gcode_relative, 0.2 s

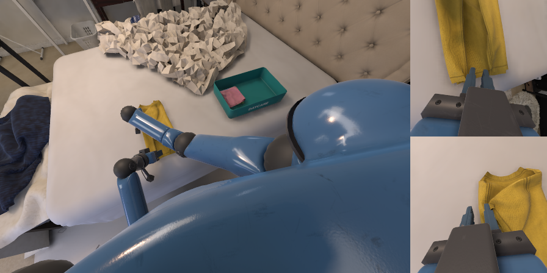R 729 113 60, 63 5 -77, 3 -100 -4, 26. L 439 72 51, 41 -46 -79, -35 -88 33, 17. Base. Camera 88 -29 733, 42 -22 -88, -45 -89 0

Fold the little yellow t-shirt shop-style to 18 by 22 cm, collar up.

T1 G91 G1 X-0.5 Y-9.1 Z23.1 A-0.5 B1.7 C3.9 S28.2
T2 G91 G1 X9.4 Y12.9 Z22.3 A4.3 B-1.4 C0.4 S24.0
